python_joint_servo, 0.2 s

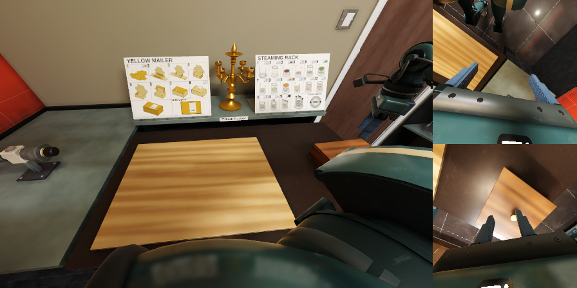R joints 80 117 -70 92 -85 101 -47, 190 -649 203, 0 0 -100, 40 -92 0, 46. L joints 4 136 39 113 150 -100 45, 263 235 419, 0 0 -100, 0 100 0, 110. Torso joints 330. Base. Head -30 42. Camera 102 -42 484, 64 -37 -67, -50 -87 0
right.servo_j([1.405, 2.046, -1.228, 1.613, -1.483, 1.759, -0.825])
right.gripper.move(0.046)
left.servo_j([0.075, 2.380, 0.687, 1.974, 2.627, -1.743, 0.782])
left.gripper.move(0.110)
torso.move(0.330)
base.move(0.000, 0.000, 0.000)
head.move(-0.523, 0.732)

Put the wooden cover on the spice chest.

finish()
